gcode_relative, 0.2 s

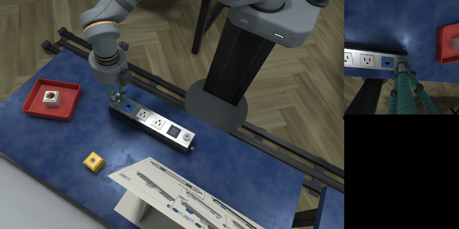R 606 -279 76, 1 0 -100, 79 -62 1, 23. Camera 916 53 751, -46 -18 -87, -49 87 8

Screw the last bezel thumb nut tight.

G91 G1 X-0.1 Y-0.1 Z-0.3 A-0.3 B0.0 C-25.6 S17.3
